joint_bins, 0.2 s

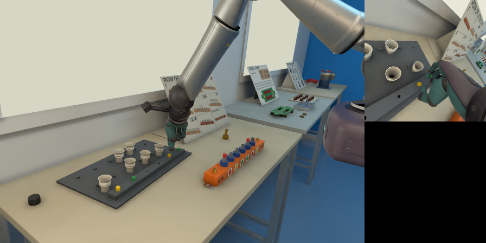R joints -20 62 -11 89 117 -27 -57, 615 22 54, 0 0 -100, 64 -77 0, 11, tips 18 28 106, 17 66 108, 6 43 74, -10 40 66, -22 39 59. Torso joints 843. Base. Camera 129 728 418, 51 -81 -29, -84 -55 6

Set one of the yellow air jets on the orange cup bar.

127 134 126 125 126 130 133 30 128 128 128 128 128 128 128 128 128 128 128 128 128 128 128 128 128 128 128
